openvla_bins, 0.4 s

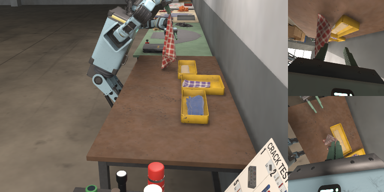R 187 -626 2237, 39 69 61, 90 -17 -39, 2. L 250 -494 2579, 16 78 -61, 99 -9 14, 50. Base. Camera 701, -1 -93 -37

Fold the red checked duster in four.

128 128 128 128 128 128 0 128 128 128 128 128 128 116 126 116 128
